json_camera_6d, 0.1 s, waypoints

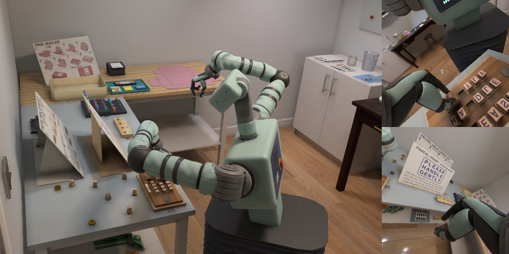R 32 -154 1825, -5 89 44, -95 -18 24, 10, tips 13 23 104, 13 55 105, 5 36 62. L -109 196 1651, -14 97 22, -92 -5 -39, 4, tips 13 -26 105, 13 -49 106, 6 -38 56. Base. Camera 970, 5 -90 -44
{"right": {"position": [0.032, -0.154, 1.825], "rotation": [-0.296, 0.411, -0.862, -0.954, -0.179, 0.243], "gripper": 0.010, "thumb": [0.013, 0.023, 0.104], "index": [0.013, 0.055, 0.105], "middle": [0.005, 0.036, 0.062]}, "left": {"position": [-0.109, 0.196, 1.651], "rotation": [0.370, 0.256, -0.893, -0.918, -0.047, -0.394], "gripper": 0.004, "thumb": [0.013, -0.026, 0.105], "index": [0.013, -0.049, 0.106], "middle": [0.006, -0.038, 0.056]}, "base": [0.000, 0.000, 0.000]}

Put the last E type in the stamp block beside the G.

{"right": {"position": [0.032, -0.154, 1.824], "rotation": [-0.305, 0.412, -0.859, -0.951, -0.178, 0.253], "gripper": 0.012, "thumb": [0.013, 0.023, 0.104], "index": [0.012, 0.055, 0.105], "middle": [0.005, 0.036, 0.062]}, "left": {"position": [-0.109, 0.199, 1.653], "rotation": [0.371, 0.257, -0.893, -0.918, -0.047, -0.395], "gripper": 0.000, "thumb": [0.014, -0.031, 0.103], "index": [0.014, -0.043, 0.104], "middle": [0.006, -0.038, 0.056]}, "base": [0.000, 0.000, 0.000]}
